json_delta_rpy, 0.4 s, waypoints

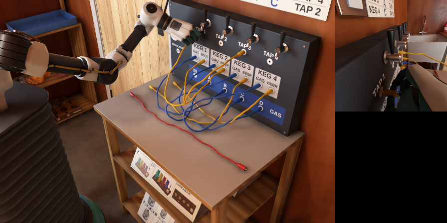R 627 -529 254, 55 -44 -72, -47 -87 17, 2, tips 16 34 106, 18 57 109, 7 46 63, -10 44 56, -22 42 51. Base. Camera -507 -948 754, 73 37 -58, 43 -90 -4

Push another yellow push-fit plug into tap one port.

{"arm": {"position": {"x": 7.5, "y": 1.8, "z": 5.6}, "rotation": {"roll": -2.6, "pitch": 2.0, "yaw": -2.7}, "grip": 0.00, "thumb": {"thumb_x": 5.0, "thumb_y": 24.5, "thumb_z": -16.5}, "index": {"index_x": 6.0, "index_y": -24.5, "index_z": -19.5}, "middle": {"middle_x": 0.0, "middle_y": 0.0, "middle_z": 0.1}, "ring": {"ring_x": -0.9, "ring_y": -0.1, "ring_z": -1.0}, "little": {"little_x": 0.3, "little_y": 0.0, "little_z": 0.2}}, "base": {"forward": 0.1, "left": 0.0, "turn_left": 0.0}}
